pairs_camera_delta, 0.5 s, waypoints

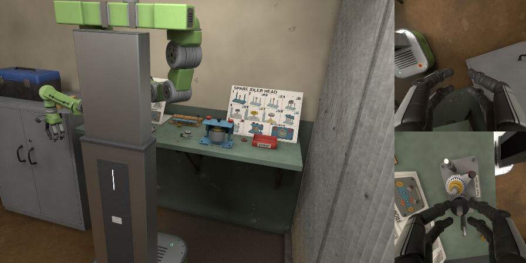R -367 -129 1620, -4 93 38, -44 32 -84, 28, tips 19 -23 146, 18 22 146, -18 21 145, -18 -22 146. L -792 34 1531, -4 93 38, -80 -25 54, 24, tips 19 20 146, 18 -20 147, -18 -20 147, -18 19 147. Base. Camera 626, 4 -93 -37

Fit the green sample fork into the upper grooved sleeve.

R: position x=+79 y=-22 z=-35 rotation rx=+1.4 ry=-4.3 rz=+1.1 grip=-11 thumb thumb_x=+0 thumb_y=+4 thumb_z=+0 index index_x=+0 index_y=-4 index_z=-1 middle middle_x=+0 middle_y=-4 middle_z=+0 ring ring_x=+0 ring_y=+5 ring_z=+0 | L: position x=+0 y=+0 z=+0 rotation rx=+0.0 ry=+0.0 rz=+0.1 grip=-1 thumb thumb_x=-1 thumb_y=+0 thumb_z=+0 index index_x=+0 index_y=+0 index_z=+0 middle middle_x=+0 middle_y=+0 middle_z=+0 ring ring_x=+0 ring_y=+0 ring_z=+0 | base forward=+0 left=+0 turn_left=+0.0
